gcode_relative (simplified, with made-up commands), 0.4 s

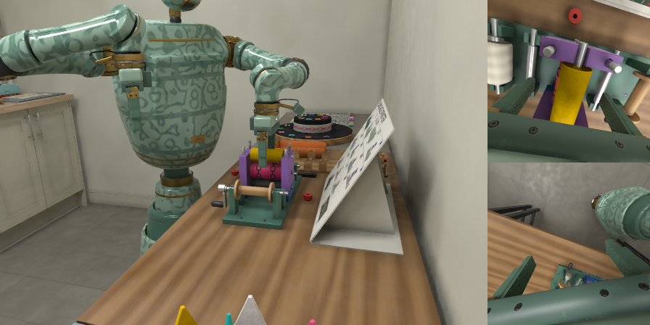R 363 -330 260, 0 0 -100, -90 43 0, 110. L 492 -16 125, 0 0 -100, 51 -86 0, 102. Base. Camera 1169 -743 424, -69 65 -30, 69 72 -3

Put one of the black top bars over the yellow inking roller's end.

T2 G91 G1 X-2.7 Y11.9 Z48.0 A0.0 B0.0 C4.8 S101.6
